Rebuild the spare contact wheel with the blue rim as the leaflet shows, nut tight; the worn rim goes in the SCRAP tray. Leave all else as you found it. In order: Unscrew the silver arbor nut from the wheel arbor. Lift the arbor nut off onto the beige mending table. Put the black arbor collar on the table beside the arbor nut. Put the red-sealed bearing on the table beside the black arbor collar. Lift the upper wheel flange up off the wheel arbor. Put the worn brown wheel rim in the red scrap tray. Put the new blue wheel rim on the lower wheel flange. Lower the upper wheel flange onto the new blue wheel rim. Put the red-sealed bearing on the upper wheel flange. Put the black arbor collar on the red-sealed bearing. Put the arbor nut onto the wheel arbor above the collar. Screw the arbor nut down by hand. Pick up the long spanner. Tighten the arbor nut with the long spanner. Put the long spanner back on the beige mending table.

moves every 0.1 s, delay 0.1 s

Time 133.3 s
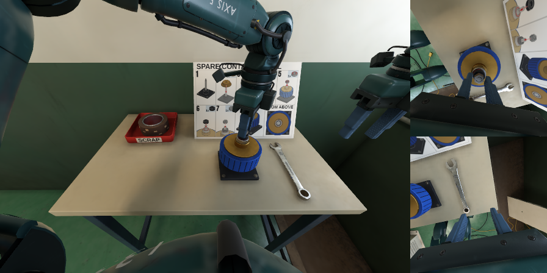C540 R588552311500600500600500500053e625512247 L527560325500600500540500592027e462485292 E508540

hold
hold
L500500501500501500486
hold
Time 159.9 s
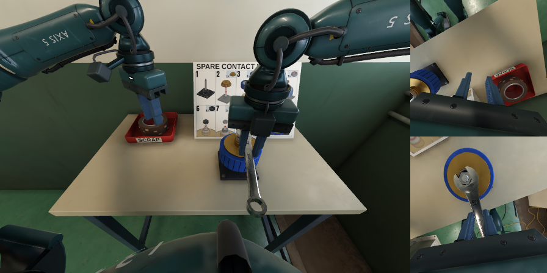C540 R524560305501600500598499479020e591493275 L464552329500600500421500561032e398521302 E508540

R490499503500514501500
R490499504501513501500e490493499
R491499504501512501500e490493499
R492499504501510501500
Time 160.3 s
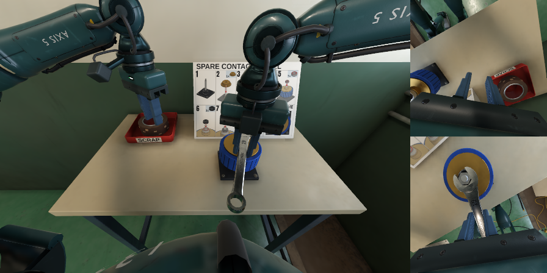C540 R522560306501600500594499465021e588491275 L464552329500600500421500561032e398521302 E508540

R493499504501509501500
R493499504501508501500
R492499504501507502500
hold
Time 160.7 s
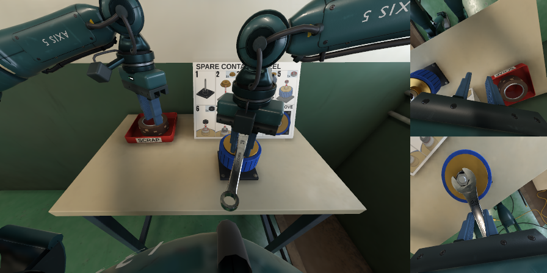C540 R521560306502600499590498457022e585489276 L464552329499600500421499561032e398521302 E508540

hold
R494499503501500503500
R495499502501497503500
R498499501501495502500
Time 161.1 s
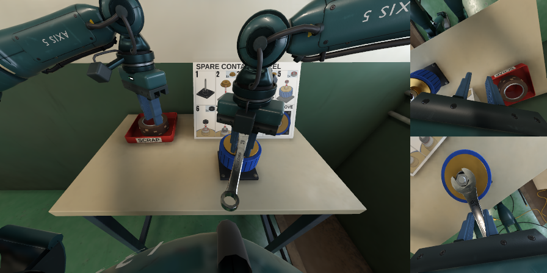C540 R521560306502600499590498457022e585490276 L464552329500600500421499561032e398521302 E508540

R500499501501494502500
R501499501501494502500
R502499500501495501500 L500500500
hold
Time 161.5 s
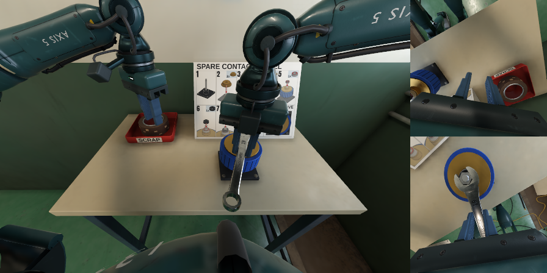C540 R522560306500600500594500466020e588491275 L464552329500600500421500561032e398521302 E508540

hold
hold
R500499493
R500498486
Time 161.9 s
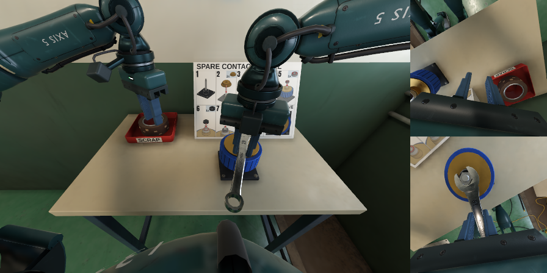C540 R522560306500600500595500467020e588491275 L464552329500600500421500561032e398521302 E508540

R499492484
R502486488
R513487500499497500500
R526493513499494500500
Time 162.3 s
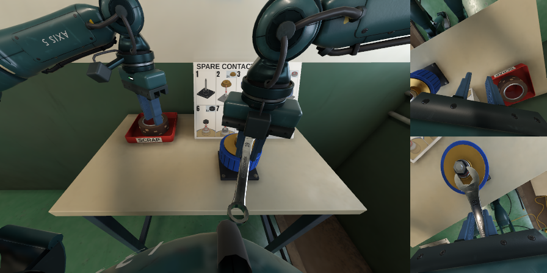C540 R523556300500600501595500468020e590489272 L464552329500600500421500561032e398521302 E508540

R536503522500493500500
R541510525500493500500
R542513526500493500500e523518495
R542514526500492499500e521517495
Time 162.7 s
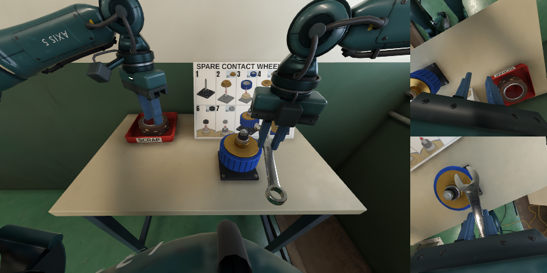C540 R541559311499600500598501480020e603497269 L464552329500600500421500561032e398521302 E508540

R543513526501492499500e519518496
R543513526500492500500e518518496
R542516526500492500500e515518498
R539521524501493499500e512517500
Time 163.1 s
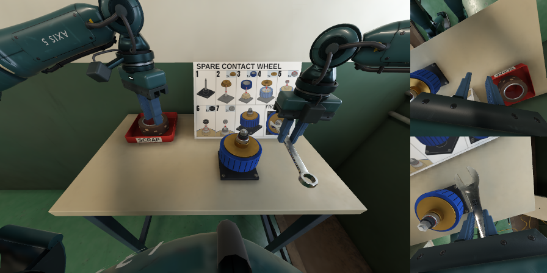C540 R560566323499600500600501492020e611506268 L464552329500600500421500561032e398521302 E508540

R531531519501494499500e509518502
R521540513500496500500e507519505
R510545506500498500500e504519507
R503544502e501515508
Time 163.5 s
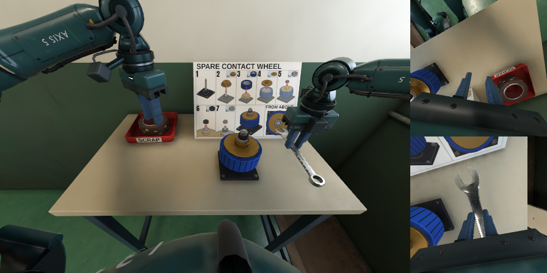C540 R570580329500600500600500499020e614512269 L464552329500600500421500561032e398521302 E508540

R500535500e500512507
R499524499
R499515499
R499509500
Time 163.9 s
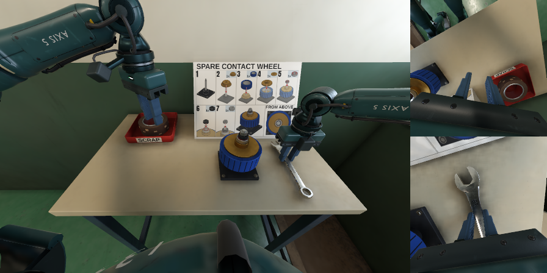C540 R570594329500600500600500499020e614518272 L464552329500600500421500561032e398521302 E508540

R500504500
R500501500
hold
hold
R500500500500500500520
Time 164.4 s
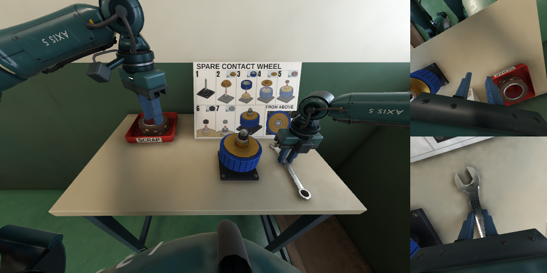C540 R570596329500600500600500499020e614519273 L464552329500600500421500561032e398521302 E508540

hold
hold
hold
hold
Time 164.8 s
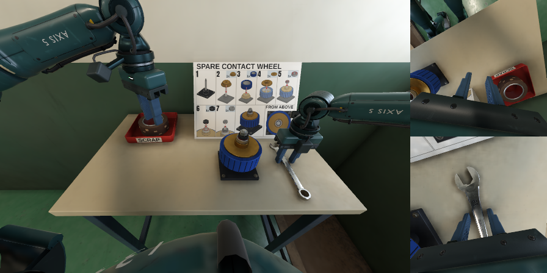C540 R570596329500600500600500499040e614519273 L464552329500600500421500561032e398521302 E508540

hold
R500495500
R500485500
R500472500
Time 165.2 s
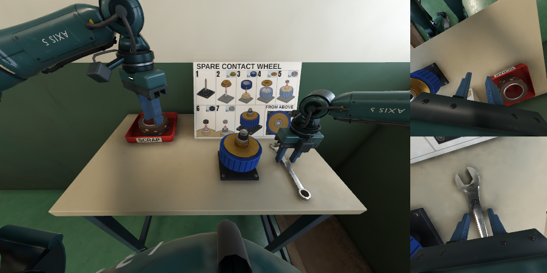C540 R570594329500600500600500499040e614519272 L464552329500600500421500561032e398521302 E508540

R500460500
R502454495
R505453488
R508457478e509485476
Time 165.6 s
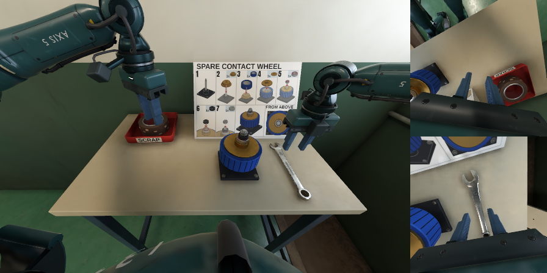C540 R571576327500600500600500499040e615513268 L464552329500600500421500561032e398521302 E508540

R512464469e514490469
R514471464e516497466
R515476464
R512480469
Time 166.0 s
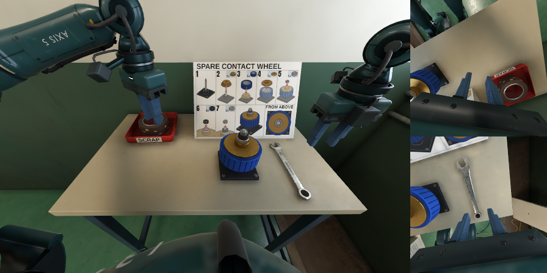C540 R576561313500600501600500499040e620509255 L464552329500600500421500561032e398521302 E508540

R508486478
R505493488
R502498495
hold
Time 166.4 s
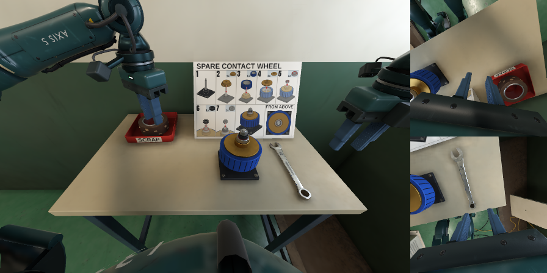C540 R579555305500600500600500499040e625511246 L464552329500600500421500561032e398521302 E508540

hold
hold
hold
hold
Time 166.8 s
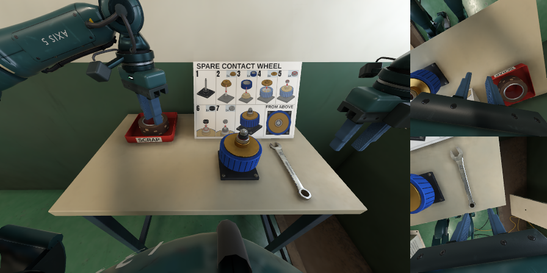C540 R579556305500600500600500499040e625511246 L464552329500600500421500561032e398521302 E508540

hold
hold
hold
hold
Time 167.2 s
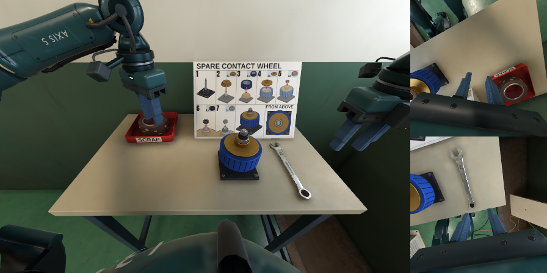C540 R579556305500600500600500499040e625511246 L464552329500600500421500561032e398521302 E508540

done
